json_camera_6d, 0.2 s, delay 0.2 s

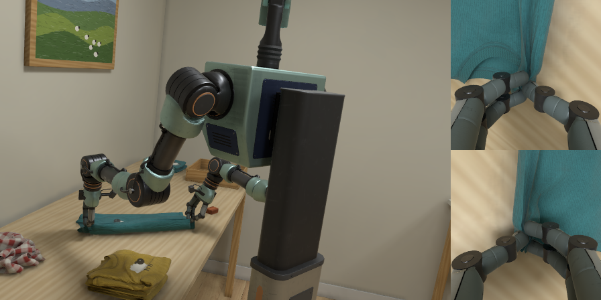R -132 270 1657, -47 87 15, -52 -41 75, 0, tips 0 -6 143, 12 6 145, -12 7 145. L -481 257 1489, -21 89 41, 36 46 -81, 0, tips 0 5 142, 12 -5 145, -12 -6 145. Base. Camera 646, 12 -97 -19
{"right": {"position": [-0.132, 0.270, 1.657], "rotation": [-0.708, -0.277, -0.649, -0.523, -0.411, 0.747], "gripper": 0.000, "thumb": [0.000, -0.006, 0.143], "index": [0.012, 0.006, 0.145], "middle": [-0.012, 0.007, 0.145]}, "left": {"position": [-0.481, 0.257, 1.489], "rotation": [0.910, 0.026, 0.414, 0.357, 0.459, -0.813], "gripper": 0.000, "thumb": [0.000, 0.005, 0.142], "index": [0.012, -0.005, 0.145], "middle": [-0.012, -0.006, 0.145]}, "base": [0.000, 0.000, 0.000]}

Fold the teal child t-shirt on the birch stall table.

{"right": {"position": [-0.143, 0.236, 1.680], "rotation": [-0.724, -0.238, -0.648, -0.517, -0.435, 0.737], "gripper": 0.000, "thumb": [0.000, 0.012, 0.132], "index": [0.012, -0.008, 0.137], "middle": [-0.012, -0.009, 0.137]}, "left": {"position": [-0.490, 0.222, 1.511], "rotation": [0.910, 0.024, 0.414, 0.347, 0.501, -0.792], "gripper": 0.000, "thumb": [0.000, -0.013, 0.131], "index": [0.012, 0.009, 0.137], "middle": [-0.012, 0.010, 0.137]}, "base": [0.000, 0.000, 0.000]}
